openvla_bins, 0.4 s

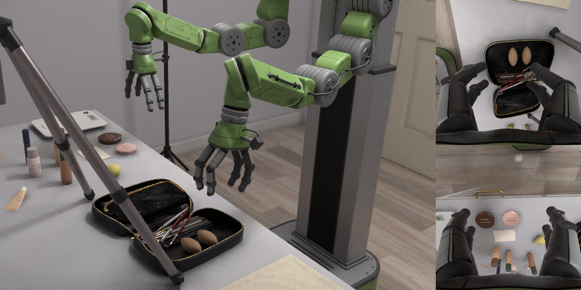R -231 -141 1663, -2 91 40, 59 34 -74, 126, tips 18 -74 147, 18 74 147, -18 74 147, -18 -74 147. L 9 90 1195, -17 95 24, -75 3 -66, 75, tips 18 45 147, 18 -45 147, -18 -46 147, -18 45 146. Camera 1450, 2 -92 -40

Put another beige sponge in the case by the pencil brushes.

128 128 128 128 128 128 255 128 128 128 128 128 128 128 128 128 128 128 128 149 108 143 128 128 128 152 128 128 128 128 128 128 128 128 128 128 128 128
